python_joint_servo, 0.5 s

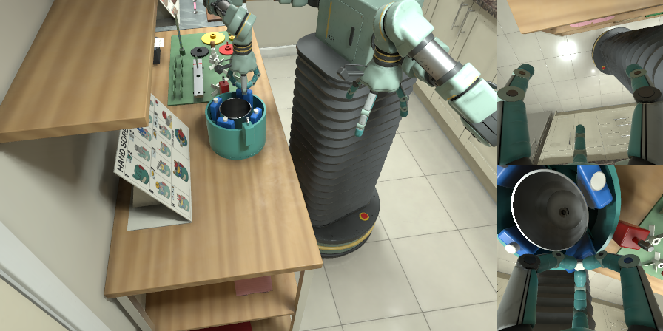R joints 92 26 -86 114 -125 117 -16, 425 -75 1041, -1 -1 -100, -43 -90 2, 11, tips 0 -14 131, 11 7 131, -11 7 131. L joints 101 74 -58 133 -127 161 -92, 276 347 1188, 0 0 -100, 1 -100 0, 142, tips 0 82 147, 71 -41 147, -71 -41 147. Torso joints 419. Base. Camera 858 827 1780, -29 -60 -75, -89 46 -3
right.servo_j([1.603, 0.452, -1.493, 1.982, -2.186, 2.036, -0.277])
right.gripper.move(0.011)
right.move_thumb(0.000, -0.014, 0.131)
right.move_index(0.011, 0.007, 0.131)
right.move_middle(-0.011, 0.007, 0.131)
left.servo_j([1.759, 1.284, -1.005, 2.321, -2.218, 2.808, -1.607])
left.gripper.move(0.142)
left.move_thumb(0.000, 0.082, 0.147)
left.move_index(0.071, -0.041, 0.147)
left.move_middle(-0.071, -0.041, 0.147)
torso.move(0.419)
base.move(0.000, 0.000, 0.000)

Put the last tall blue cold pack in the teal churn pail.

right.servo_j([1.564, 0.455, -1.514, 1.987, -2.216, 2.004, -0.261])
right.gripper.move(0.000)
right.move_thumb(0.000, 0.002, 0.119)
right.move_index(-0.010, -0.005, 0.110)
right.move_middle(0.010, -0.005, 0.111)
left.servo_j([1.760, 1.283, -1.007, 2.321, -2.219, 2.808, -1.607])
